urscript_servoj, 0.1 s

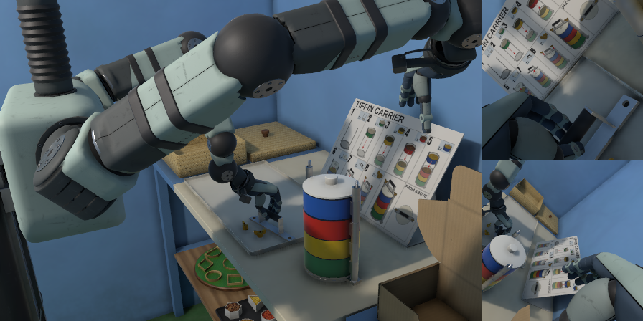R joints 133 34 39 55 20 -73 -91, 598 -246 420, 6 16 -99, 31 94 16, 81, tips 13 -10 103, 18 89 104, 3 90 105, -11 90 102. L joints 111 8 19 112 30 46 13, 516 191 51, 17 4 -99, -97 -17 -17, 12, tips 14 -25 104, 18 -50 105, 3 -49 105, -11 -48 102. Torso joints 777. Base. Camera 82 -872 654, 30 88 -36, 94 -34 -6
servoj([2.3187, 0.5884, 0.6805, 0.9630, 0.3519, -1.2711, -1.5967]) # right
rq_move(0) # right
set_thumb([0.013, -0.010, 0.103]) # right
set_index([0.018, 0.089, 0.104]) # right
set_middle([0.003, 0.090, 0.105]) # right
set_ring([-0.011, 0.090, 0.102]) # right
servoj([1.9371, 0.1482, 0.3313, 1.9487, 0.5301, 0.7985, 0.2233]) # left
rq_move(217) # left
set_thumb([0.014, -0.025, 0.104]) # left
set_index([0.018, -0.050, 0.105]) # left
set_middle([0.003, -0.049, 0.105]) # left
set_ring([-0.011, -0.048, 0.102]) # left
set_torso([0.777])
set_base([0.000, 0.000, 0.0000])

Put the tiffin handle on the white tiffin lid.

servoj([2.3215, 0.5907, 0.6801, 0.9678, 0.3528, -1.2691, -1.5974]) # right
servoj([2.0009, 0.1567, 0.3438, 1.9965, 0.5552, 0.7769, 0.2384]) # left
rq_move(255) # left
set_thumb([0.015, -0.045, 0.097]) # left
set_index([0.017, -0.039, 0.101]) # left
set_middle([0.004, -0.042, 0.103]) # left
set_ring([-0.010, -0.046, 0.101]) # left
set_base([0.000, 0.000, -0.0002])
